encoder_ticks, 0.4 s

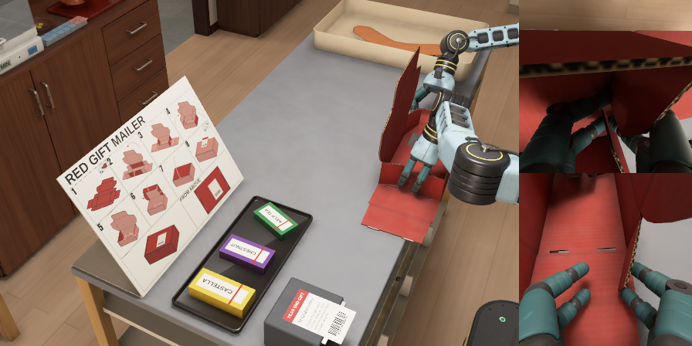R joints 81 59 -89 89 -56 62 -160, 515 -180 876, 4 67 -74, 100 -4 2, 45, tips 19 -27 131, 19 34 130, -19 28 131, -19 -27 131. L joints 94 24 -101 100 -103 89 167, 481 88 856, 21 22 -95, -3 98 22, 0, tips 18 14 128, 19 1 125, -19 -4 127, -19 10 132. Torso joints 619. Base. Camera 311 1176 1764, 37 -67 -64, -88 -47 -1
2965,2720,1032,3066,1416,2752,224,45,19,-27,131,19,34,130,-19,28,131,-19,-27,131,3113,2326,897,3186,875,3064,3949,0,18,14,128,19,1,125,-19,-4,127,-19,10,132,619,0,0,2048

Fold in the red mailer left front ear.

3060,2652,975,3185,1235,2808,460,39,19,-27,131,19,28,131,-19,28,131,-19,-28,131,3104,2332,888,3187,860,3048,3949,0,19,6,126,19,10,120,-19,11,120,-19,-16,118,618,0,0,2048
